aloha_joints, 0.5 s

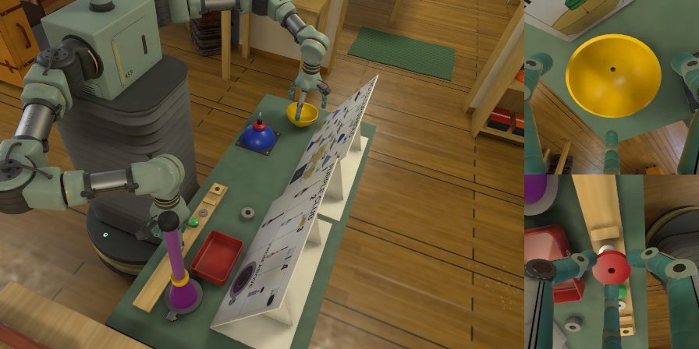R joints 84 66 -90 108 -127 103 50, 443 -377 74, 0 0 -100, -77 64 0, 36, tips 0 -26 147, 23 13 146, -22 13 147. L joints 95 42 -106 78 -112 94 -83, 577 302 84, 0 0 -100, 0 -100 0, 133, tips 0 75 146, 64 -37 147, -64 -37 147. Torso joints 289. Base. Camera 810 -808 915, -21 64 -74, 92 38 7
[1.663, 0.725, -1.843, 1.363, -1.955, 1.646, -1.445, 0.93, 0.000, 0.075, 0.146, 0.064, -0.037, 0.147, -0.064, -0.037, 0.147, 1.470, 1.159, -1.572, 1.893, -2.211, 1.803, 0.868, 0.25, 0.000, -0.026, 0.147, 0.023, 0.013, 0.146, -0.022, 0.013, 0.147, 0.289, 0.000, 0.000, 0.000]

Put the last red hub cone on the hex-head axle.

[1.663, 0.726, -1.842, 1.365, -1.955, 1.645, -1.444, 0.94, 0.000, 0.075, 0.146, 0.065, -0.037, 0.147, -0.065, -0.037, 0.147, 1.500, 0.881, -1.518, 2.000, -2.245, 1.934, 1.184, 0.15, 0.000, -0.017, 0.144, 0.012, 0.007, 0.142, -0.011, 0.006, 0.142, 0.289, 0.000, 0.000, 0.000]
